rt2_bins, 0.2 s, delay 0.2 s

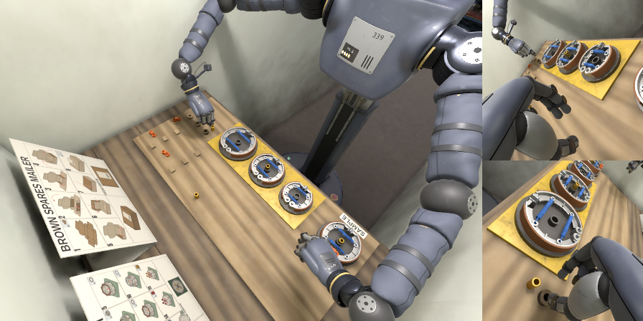R 452 -339 82, 0 0 -100, -1 100 0, 12, tips 15 28 125, 15 66 125, 6 43 74, -10 41 66, -21 39 60. L 565 272 144, 1 -24 -97, 44 87 -21, 31, tips 15 -24 124, 24 -70 125, 7 -70 126, -10 -40 66, -22 -39 60. Base. Camera 806 239 800, -39 -40 -83, -75 66 3

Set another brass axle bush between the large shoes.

0 122 129 121 128 128 128 216 128 126 128 128 130 128 128 128 128 128 128 128 128 128 128 128 128 128 128 128 128 172 128 128 128 128 128 128 128 128 128 128 128 128 128 128 128 128 128 128
